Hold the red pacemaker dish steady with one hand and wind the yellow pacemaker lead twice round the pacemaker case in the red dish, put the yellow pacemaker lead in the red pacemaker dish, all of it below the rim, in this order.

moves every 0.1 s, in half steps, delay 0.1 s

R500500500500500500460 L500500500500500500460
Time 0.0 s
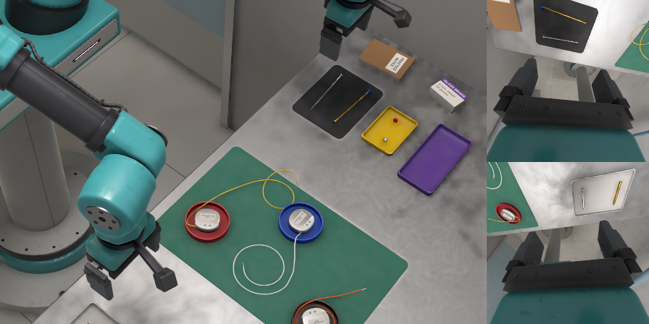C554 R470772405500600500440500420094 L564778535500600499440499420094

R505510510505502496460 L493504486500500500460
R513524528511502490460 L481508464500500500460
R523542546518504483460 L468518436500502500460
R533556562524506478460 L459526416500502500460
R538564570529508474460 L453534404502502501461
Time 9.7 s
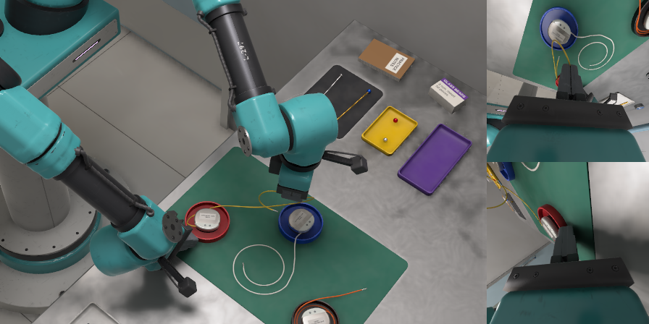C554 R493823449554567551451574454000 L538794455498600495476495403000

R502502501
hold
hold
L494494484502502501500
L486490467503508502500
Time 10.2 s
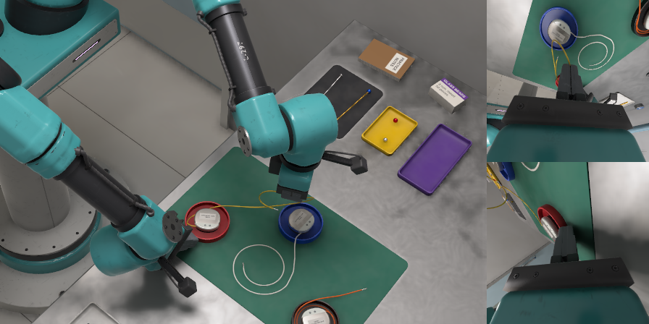C554 R493823449554567551451574454000 L538793453498600496475495403000

R502504501 L473486454505516503500
L463482447507522504500
R500502500 L452482445505530503500
L446484451502534501500
L445486464499538502500
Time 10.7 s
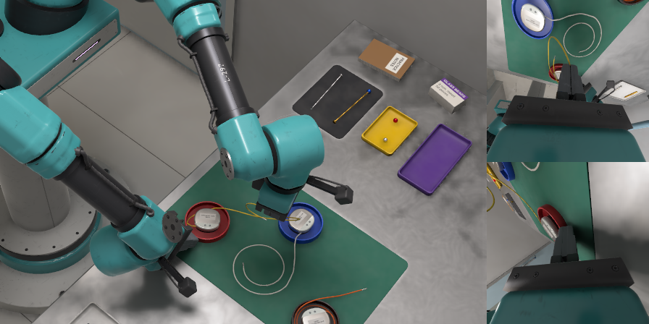C554 R493823449554567551451574454000 L525788439495600501450498413000

L448488478496542502500
R502502501 L453490488494542501500
L456492495494542501500
L460496500496542499500
L462492504496542499500
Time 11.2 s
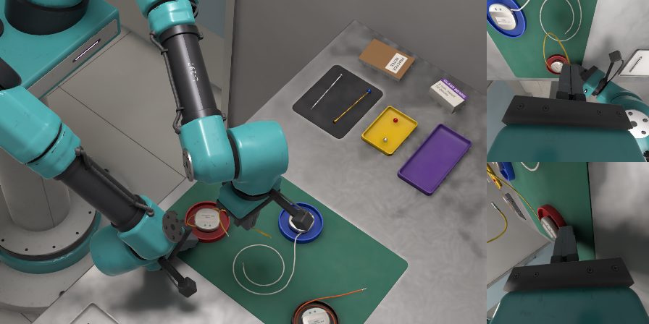C554 R493823449554567551451574454000 L514786437495600498423495437000

R502504501 L455490506496542499500
L448484509497540498500
L445474519501538496500
R500502500 L446464527506534494500
L445462533507536493500
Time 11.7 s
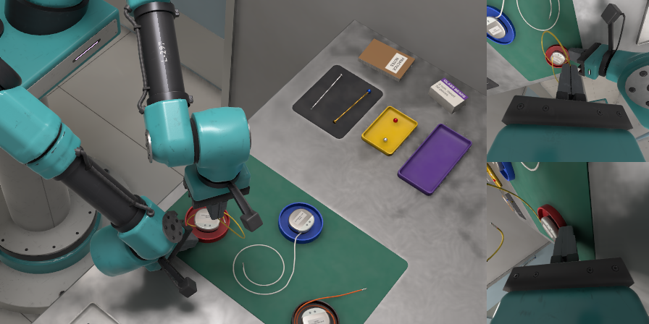C554 R493823449554567551452574454000 L500781441498600500405498469000

L448470533507536493500
R502502501 L450484532502538494500
L453504531497540498500
L459518537493542500500
L464526544490542501500
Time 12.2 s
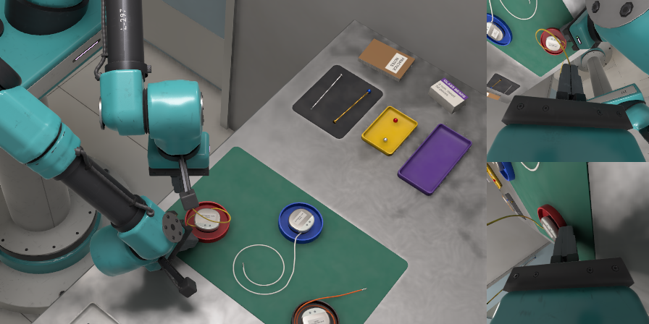C554 R493823449554567551451574454000 L487779450503600499400503506000

L475530546488540500500
R502504501 L484532547491540499500
L492532545497542498500
R502502501 L497530541499542497500
L498530539502542497500
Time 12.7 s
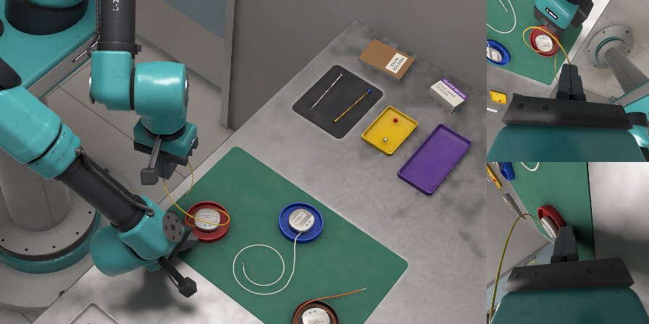C554 R493823449554567551451574454000 L482788464502600491412506548000

L498530537507540497500
L497528529508536498500
L496524524508530498500
L496518517508522498500
L498512511507514500500
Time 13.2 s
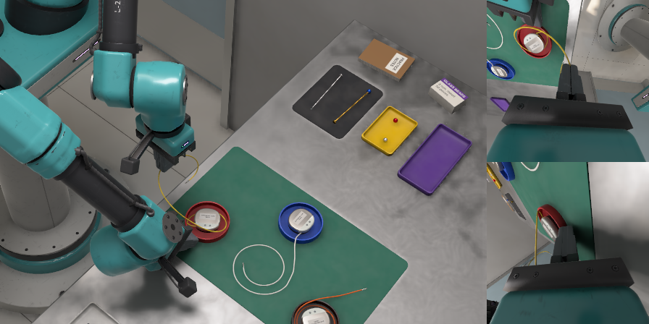C554 R493823449554567551451574454000 L482794470503600497428504570000

L499506504504508501500
hold
hold
hold
hold
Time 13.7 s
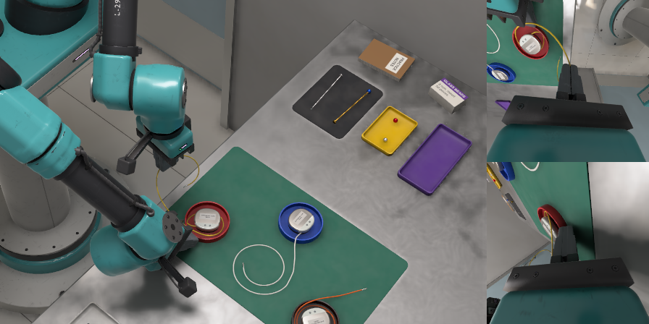C554 R493823449554567551451574454000 L482795471503600499431502572000

hold
hold
hold
hold
hold
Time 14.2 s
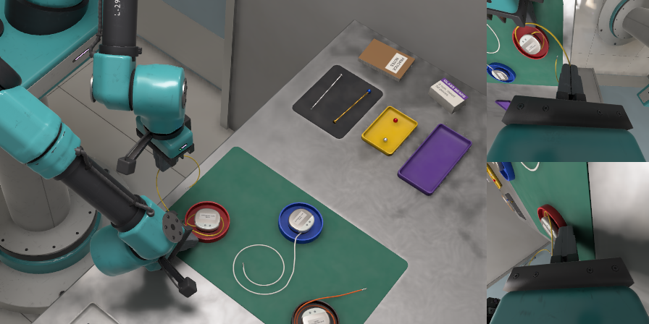C554 R493823449554567551451574454000 L482795471503600499431502572000

hold
hold
hold
hold
hold
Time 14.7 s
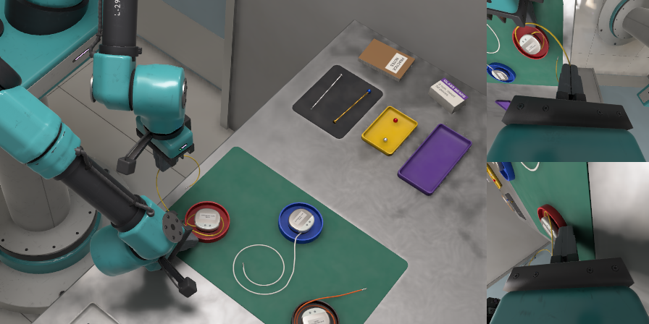C554 R493823449554567551451574454000 L482795471503600499431502572000

hold
L513504506500506500500
L526508512500514500500
L540510516501522503500
L549512513501528503500
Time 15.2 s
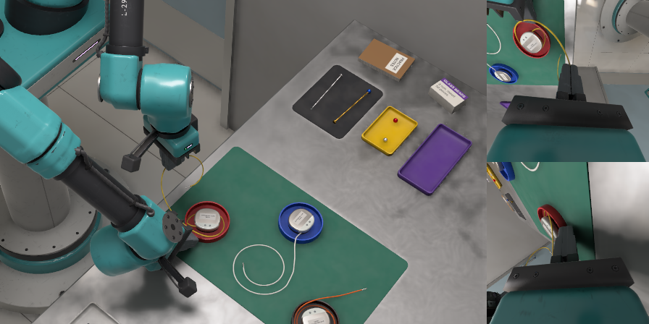C554 R493823449554567551451574454000 L487796473502600499438502579000

L555516507501530503500
L554520502502528501500
L551528495502522501500
L545536494502514501500
L534546496500502500500
